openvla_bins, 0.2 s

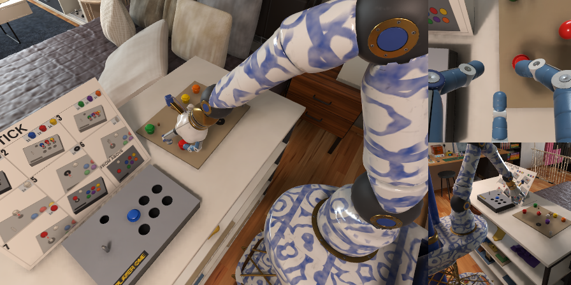R -104 -10 731, -45 31 84, 83 -20 51, 42, tips 0 -29 147, 25 15 147, -25 15 147. Base. Camera 1505, 3 -62 -79

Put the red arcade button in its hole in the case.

136 121 151 127 136 132 75 128 128 128 128 128 128 128 128 128 128 128 128
